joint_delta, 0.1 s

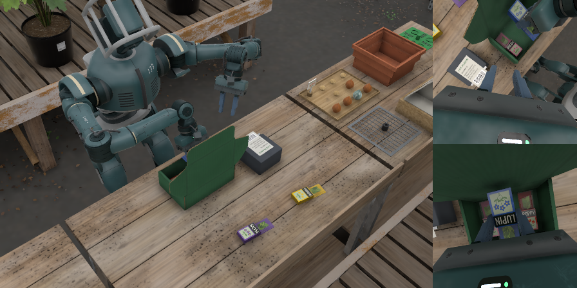R joints 98 16 -87 101 -106 91 85, 476 5 124, 41 1 -91, 0 -100 0, 45. L joints 93 56 -61 113 -76 94 -2, 423 183 231, 22 -35 -91, -89 -46 -3, 36. Torso joints 339. Base. Camera 1363 -711 1382, -52 47 -72, 65 76 2

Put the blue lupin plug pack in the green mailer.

R498502499500498498500498 L500500500500500500501500 B500500500
